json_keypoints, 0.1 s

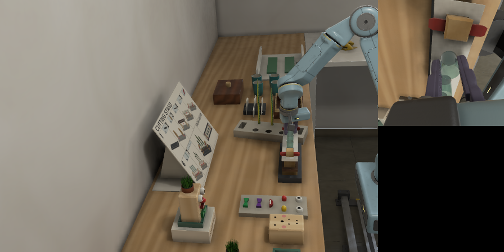R 438 -102 122, 5 -14 -99, -95 -31 0, 23. Camera 439 1421 959, 22 -86 -46, -98 -19 -11
{"arm": {"points": [431.9, -84.7, 240.3, 458.5, -95.3, 121.8, 417.5, -108.8, 121.7]}}

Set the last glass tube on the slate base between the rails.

{"arm": {"points": [432.9, -84.3, 239.3, 466.6, -92.6, 120.9, 411.3, -110.8, 120.7]}}
